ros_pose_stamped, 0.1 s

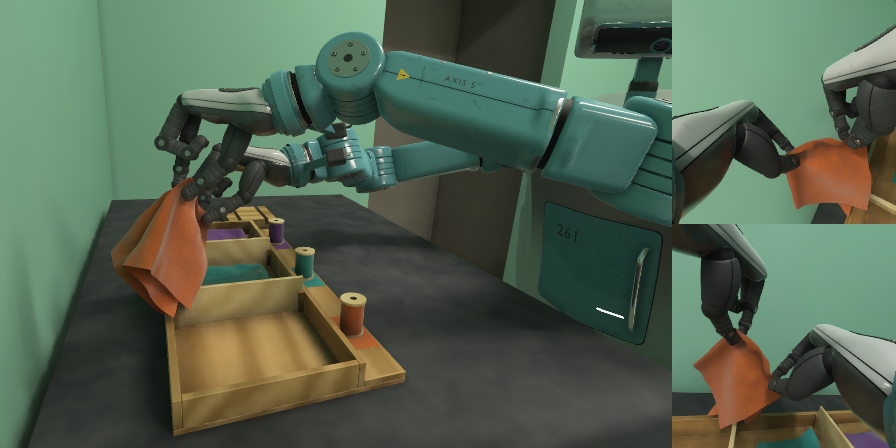R 770 -127 945, 67 32 -67, 73 -43 53, 0, tips 15 30 124, 18 43 123, 7 44 66. L 798 -61 995, 50 -14 -85, -71 49 -50, 0, tips 15 -28 124, 18 -44 123, 7 -44 67. Base. Camera 817 428 1087, -39 -88 -28, -92 38 7
right_pose: {position: {x: 0.7704, y: -0.1270, z: 0.9453}, orientation: {x: 0.744, y: 0.529, z: 0.401, w: 0.072}}
right_gripper: {position: 0.0000}
right_thumb: {thumb_x: 0.0154, thumb_y: 0.0298, thumb_z: 0.1242}
right_index: {index_x: 0.0180, index_y: 0.0432, index_z: 0.1228}
right_middle: {middle_x: 0.0066, middle_y: 0.0441, middle_z: 0.0663}
left_pose: {position: {x: 0.7982, y: -0.0615, z: 0.9954}, orientation: {x: -0.468, y: 0.841, z: -0.193, w: 0.193}}
left_gripper: {position: 0.0004}
left_thumb: {thumb_x: 0.0151, thumb_y: -0.0283, thumb_z: 0.1241}
left_index: {index_x: 0.0179, index_y: -0.0437, index_z: 0.1230}
left_middle: {middle_x: 0.0066, middle_y: -0.0438, middle_z: 0.0672}
base: {forward: 0.0000, left: 0.0000, turn_left: 0.000}

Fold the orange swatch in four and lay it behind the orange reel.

right_pose: {position: {x: 0.7724, y: -0.1250, z: 0.9262}, orientation: {x: 0.741, y: 0.537, z: 0.396, w: 0.069}}
right_thumb: {thumb_x: 0.0155, thumb_y: 0.0354, thumb_z: 0.1230}
right_index: {index_x: 0.0179, index_y: 0.0420, index_z: 0.1223}
right_middle: {middle_x: 0.0066, middle_y: 0.0441, middle_z: 0.0664}
left_pose: {position: {x: 0.7983, y: -0.0583, z: 0.9754}, orientation: {x: -0.476, y: 0.837, z: -0.189, w: 0.191}}
left_gripper: {position: 0.0003}
left_thumb: {thumb_x: 0.0153, thumb_y: -0.0304, thumb_z: 0.1232}
left_index: {index_x: 0.0179, index_y: -0.0426, index_z: 0.1228}
left_middle: {middle_x: 0.0066, middle_y: -0.0438, middle_z: 0.0673}
base: {forward: 0.0000, left: -0.0002, turn_left: 0.000}
